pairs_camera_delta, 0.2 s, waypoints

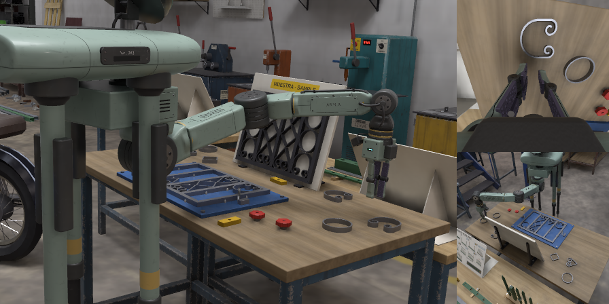R 401 107 1594, -6 98 21, -73 10 -68, 21. Base. Camera 1359, 4 -98 -22

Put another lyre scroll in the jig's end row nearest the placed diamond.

position x=+43 y=+18 z=-14 rotation rx=+0.4 ry=-0.3 rz=-0.7
